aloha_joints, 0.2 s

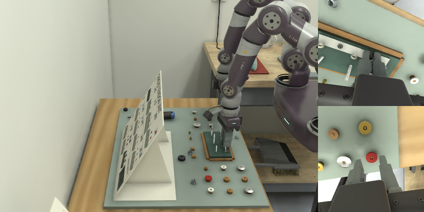R joints 16 6 43 115 1 15 -17, 318 -263 59, 0 0 -100, 0 -100 0, 32. L joints -28 25 25 113 -1 17 -139, 347 35 46, 1 0 -100, -21 98 0, 8. Torso joints 697. Base. Camera 603 1219 781, -1 -90 -44, -100 1 0
[-0.495, 0.436, 0.443, 1.967, -0.011, 0.289, -2.429, 0.08, 0.281, 0.113, 0.752, 2.007, 0.010, 0.269, -0.292, 0.34, 0.697, 0.000, 0.000, 0.000]

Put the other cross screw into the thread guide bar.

[-0.494, 0.437, 0.446, 1.965, -0.002, 0.288, -2.892, 0.19, 0.281, 0.113, 0.752, 2.007, 0.011, 0.269, -0.292, 0.34, 0.697, 0.000, 0.000, 0.000]
